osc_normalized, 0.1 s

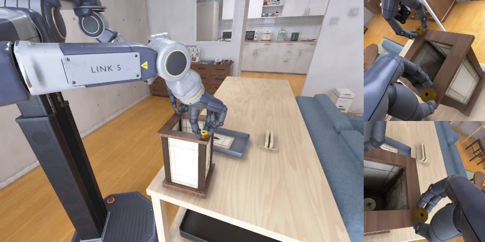R 459 -290 252, -1 0 -100, 85 52 -1, 19, tips 15 30 124, 24 65 125, 6 64 125, -10 40 59, -21 40 54. L 404 -123 251, 0 0 -100, -52 85 0, 19, tips 16 -28 124, 24 -63 126, 6 -62 125, -10 -40 60, -21 -39 54. Base. Camera 362 -698 512, 8 88 -47, 99 -11 -3

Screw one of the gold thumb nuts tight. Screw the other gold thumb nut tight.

[0.000, -0.001, 0.003, 0.000, 0.001, -0.218, 0.90, 0.000, 0.000, 0.000, 0.000, 0.000, 0.000, 0.000, 0.000, 0.000, 0.000, 0.000, 0.000, -0.002, 0.005, -0.008, -0.002, 0.000, 0.000, -0.005, -0.001, -0.222, 0.92, 0.000, 0.000, 0.000, 0.000, 0.000, 0.000, 0.000, 0.000, 0.000, 0.000, -0.005, -0.010, -0.002, -0.005, -0.007, 0.000, 0.000, 0.000]
